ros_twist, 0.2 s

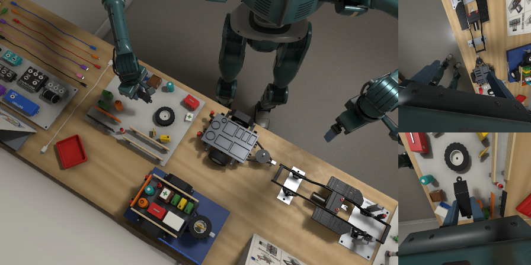R 368 -456 998, -1 -1 -100, 94 -33 0, 27. L 516 187 1269, 0 0 -100, 57 -82 0, 110. Base. Camera 880 -163 2172, -32 -4 -95, -13 99 0

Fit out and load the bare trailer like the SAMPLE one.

right_twist: {linear: {x: 0.127, y: 0.228, z: 0.004}, angular: {x: 0.02, y: 0.00, z: -0.05}}
right_gripper: {position: 0.002}
left_twist: {linear: {x: 0.000, y: 0.000, z: 0.000}, angular: {x: 0.00, y: 0.00, z: 0.00}}
left_gripper: {position: 0.110}
cmd_vel: {linear: {x: 0.000, y: 0.000}, angular: {z: 0.00}}
